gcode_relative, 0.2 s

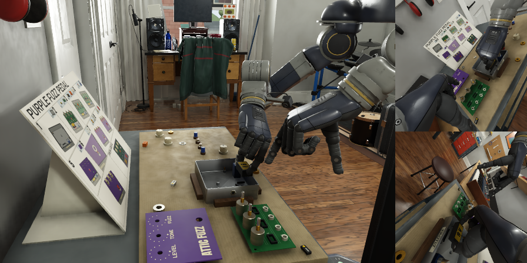R 440 52 85, 36 5 -93, -4 100 4, 28, tips 15 17 124, 16 75 125, 6 45 62, -10 42 56, -22 42 51. L 399 229 170, 2 -1 -100, -91 42 -3, 72, tips 15 12 123, 15 -105 124, 6 -43 75, -10 -40 66, -22 -39 60. Base. Camera 669 680 405, -17 -93 -34, -99 17 1

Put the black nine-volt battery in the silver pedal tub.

T1 G91 G1 X-2.2 Y0.2 Z-1.7 A0.0 B0.0 C0.0 S12.7
T2 G91 G1 X0.0 Y0.0 Z0.0 A0.0 B0.0 C0.0 S71.4
